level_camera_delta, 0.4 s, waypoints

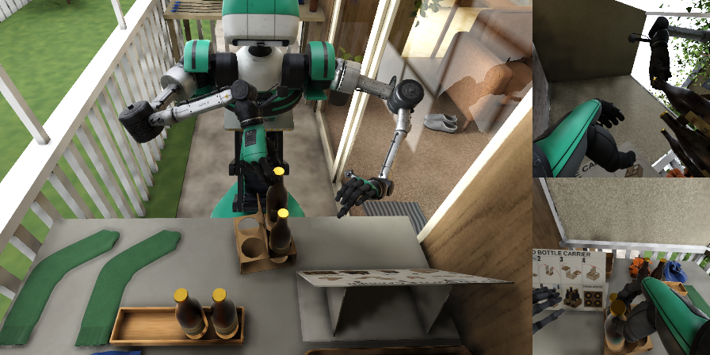R 43 568 521, 52 84 -14, -27 1 -96, 21, tips 14 29 124, 24 65 125, 6 65 124, -10 43 56, -22 42 51. L 219 647 481, -68 16 -72, 20 98 3, 57, tips 15 -10 124, 21 -83 126, 4 -83 125, -13 -83 122, -28 -85 109. Base. Camera 865, 2 74 67, 100 -3 0

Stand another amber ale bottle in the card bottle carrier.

R499508501500500500486t503519494i498489496m500493497r500499500l500500500 L500500500499500501501t500500500i500500500m500500500r500500500l500500500 B500500500
